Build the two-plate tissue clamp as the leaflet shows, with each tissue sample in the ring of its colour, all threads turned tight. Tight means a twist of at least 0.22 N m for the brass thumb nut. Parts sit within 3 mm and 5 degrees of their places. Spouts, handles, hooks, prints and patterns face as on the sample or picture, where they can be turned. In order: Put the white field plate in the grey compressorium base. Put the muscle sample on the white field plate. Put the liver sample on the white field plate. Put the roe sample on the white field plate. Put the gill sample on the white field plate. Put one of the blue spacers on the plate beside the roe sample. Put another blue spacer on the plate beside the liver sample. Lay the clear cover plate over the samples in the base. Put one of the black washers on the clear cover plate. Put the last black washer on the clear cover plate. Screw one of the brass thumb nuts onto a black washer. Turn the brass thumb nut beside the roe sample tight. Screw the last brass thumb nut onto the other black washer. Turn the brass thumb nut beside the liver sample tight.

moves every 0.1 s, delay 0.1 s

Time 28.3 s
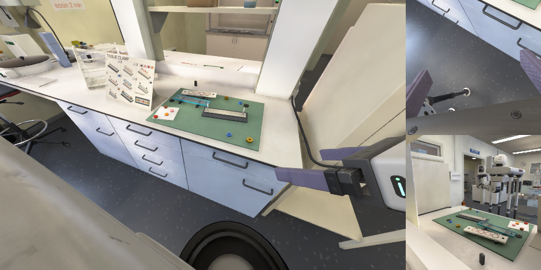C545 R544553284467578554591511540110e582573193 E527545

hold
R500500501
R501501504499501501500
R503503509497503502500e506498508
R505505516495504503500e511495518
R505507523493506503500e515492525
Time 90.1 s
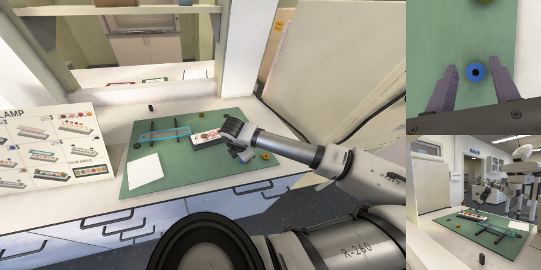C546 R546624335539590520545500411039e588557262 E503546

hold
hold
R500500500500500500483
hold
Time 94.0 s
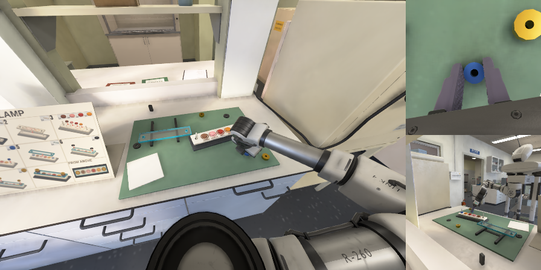C546 R553626346534589529564500423024e589560260 E503546

R489478503500499500490
R475472507500498500490
R461474512500497500500
R452478515500496500500
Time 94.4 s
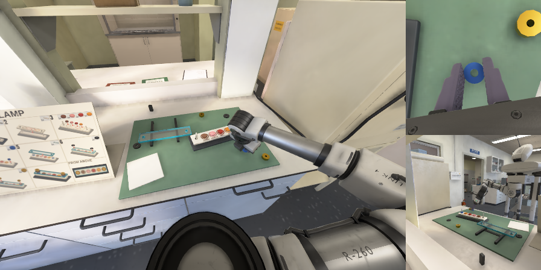C546 R548620347534589530565500424024e588557263 E503546

R449481515500495500500
R448484515500495500500
R447485515500495501500
R447486516499495501500
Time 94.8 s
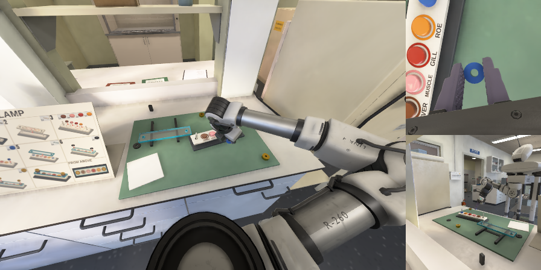C546 R531612352532589531570500428024e582551280 E503546

R447486516500495500500
R447488516500495500500
R448492514500495500500
R458501512500496500500
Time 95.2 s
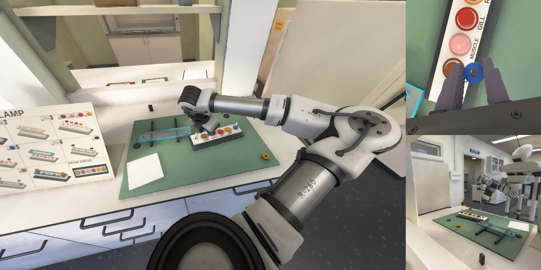C546 R507606359530589533575500433024e570547298 E503546

R471508508
R485508504
R495504502
hold
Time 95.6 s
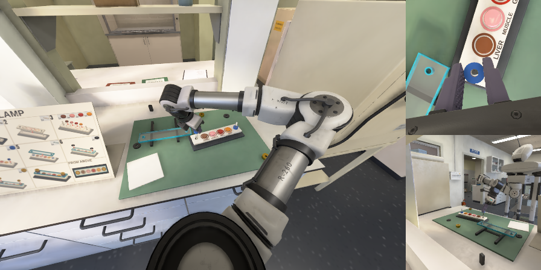C546 R494607362529589534577499436024e561547308 E503546

R501500500
hold
R500501500
R501503500
R501505500
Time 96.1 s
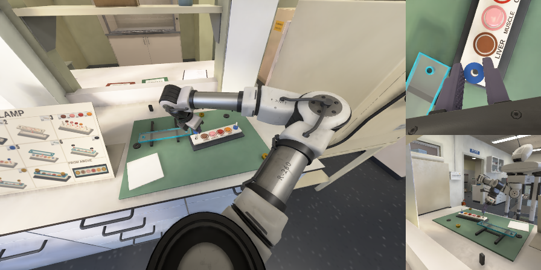C546 R494608362529589534577500436024e561547308 E503546

R501506500
R500506500
R500506500
R500507500
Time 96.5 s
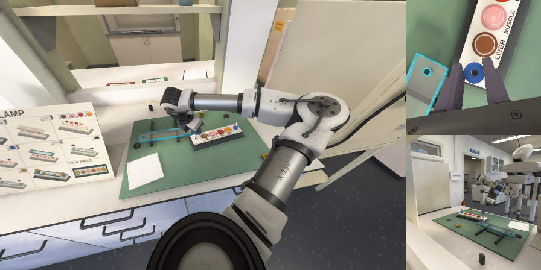C546 R494610362529589534577500436024e561548308 E503546

R500506500
R500505500
R500505500
R500506500
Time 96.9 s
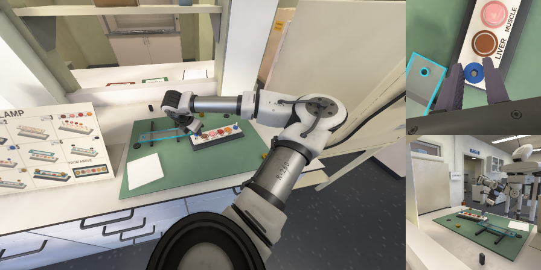C546 R494612362529589534577500436024e561549309 E503546

R500506500
R500506500
R500506500500499500500
R500508500
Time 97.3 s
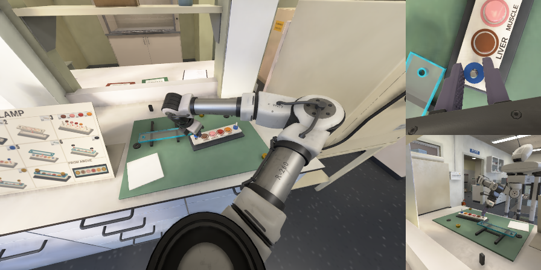C546 R494614362529589534577500436024e561550309 E503546

R500501501500500500500
R500501500
hold
R500499500500500500500
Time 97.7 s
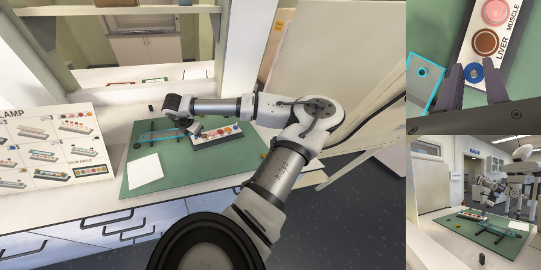C546 R494614362528589535577500436024e561549309 E503546

R500499500
hold
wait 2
R501500499
R501501499499499500500
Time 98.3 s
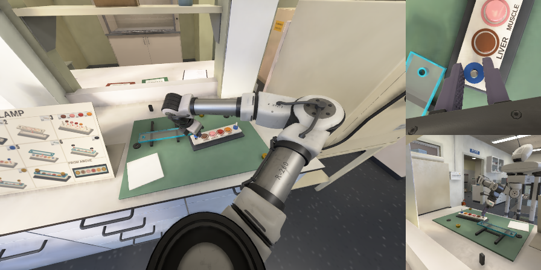C546 R494614362528589535577500436024e561550309 E503546

R500503499
R500505500
R500506500
R500505500
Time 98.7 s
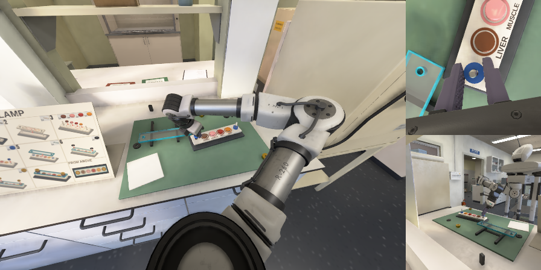C546 R494615362528590534578500437024e561550309 E503546

R500505500
R500505500
R500505500
R500505500
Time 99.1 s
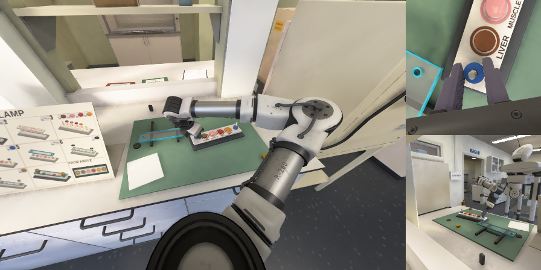C546 R494617362528590534578500437024e561551310 E503546

R500505500500500500511
R500504500
hold
hold
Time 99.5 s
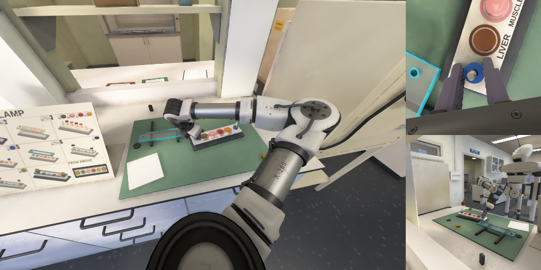C546 R494619362528590534578500437024e561552310 E503546

R500500500
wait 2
R499487500500502500500
R497472500500504500540
R488458501501509500540
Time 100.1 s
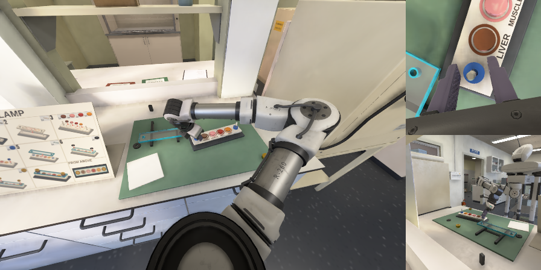C546 R494618362528590534577500436035e561551310 E503546

R477456502501513499540
R462466504501516499540
R450481506500517499526
R444497507500518499500
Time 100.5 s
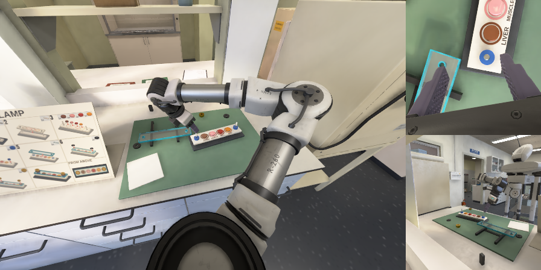C546 R488603363533589531568500427065e550543315 E503546

R443506507500518499500
R443511506501518499500
R443513506501517500500
R444515505501516500500
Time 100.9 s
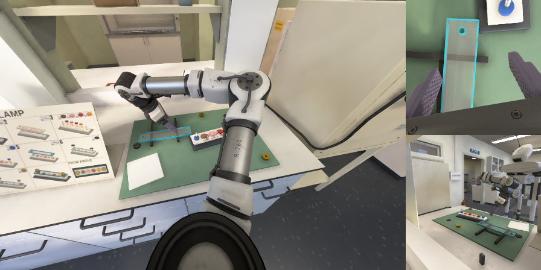C546 R463602366542589520545499411083e525543327 E503546

R447519506501515499500
R458522504501512499500
R471523503500508500500
R487516502500504501500
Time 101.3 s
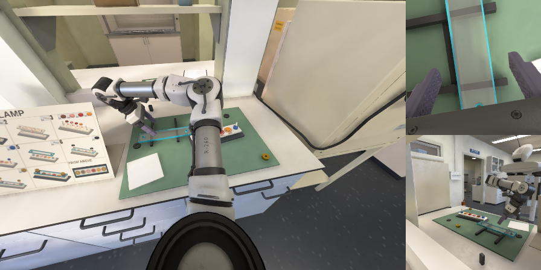C546 R442609368546588512525500403083e501550333 E503546

Re494501500
R500501500501500500500
hold
hold
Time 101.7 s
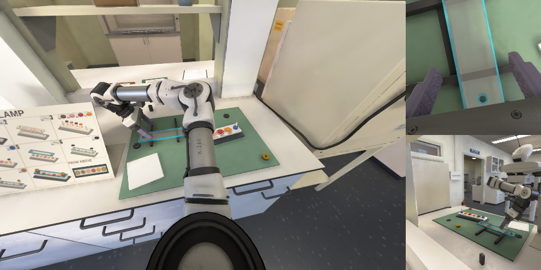C546 R439613368546588510522500402083e497552334 E503546

R515500503
R530501506
R540508509
R537517508
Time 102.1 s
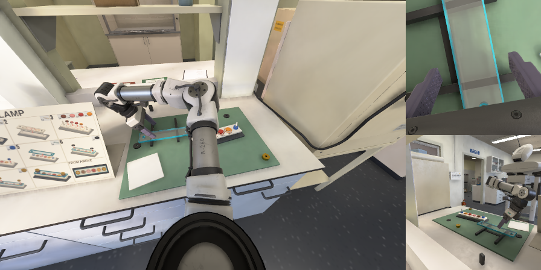C546 R444614369546588511522500402083e502551334 E503546

R524523505
R510522502
R501514500
hold
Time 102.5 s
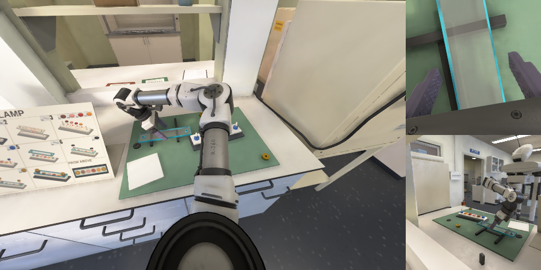C546 R454620371546588511522500402083e510554334 E503546

hold
R500499500500500500473
hold
hold
hold
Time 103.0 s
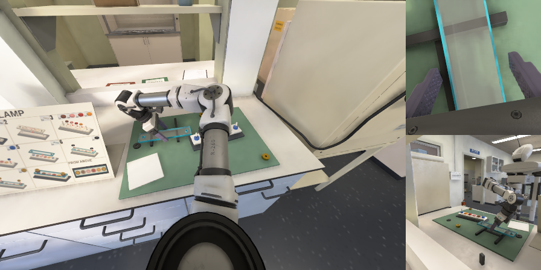C546 R454623371546588511522500402083e510554334 E503546

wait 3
R500500500500500500497
hold
hold
R503486500500500500490
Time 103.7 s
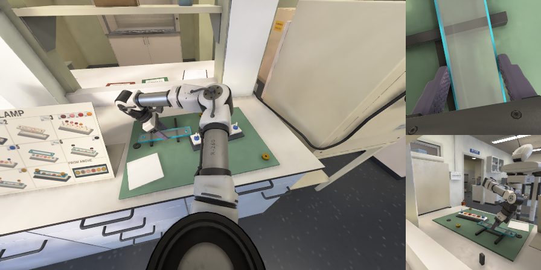C546 R454623371546588511522500402059e510554334 E503546

R508472500500499500490
R523463500500498500490
R539466499500497500500
R552474500500497500500
